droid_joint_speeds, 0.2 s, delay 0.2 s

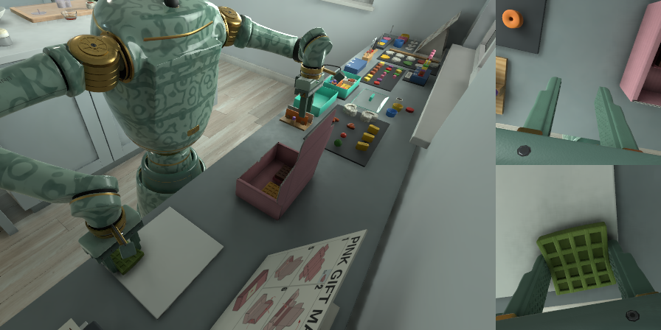R joints 78 92 -88 122 101 -82 53, 359 -435 801, 2 0 -100, 5 -100 0, 56. L joints 79 48 -56 119 133 -140 118, 468 220 941, 10 -1 -100, 0 -100 1, 35. Torso joints 240. Base. Camera 732 -547 1389, -38 63 -67, 81 58 8

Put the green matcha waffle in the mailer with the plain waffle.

[0.24, -0.01, 0.55, 0.19, 0.78, -0.88, 0.48, 0.50, 0.00, -0.01, 0.00, -0.02, 0.00, 0.00, 0.00, 0.68, 0.000, 0.000, 0.000, 0.00]
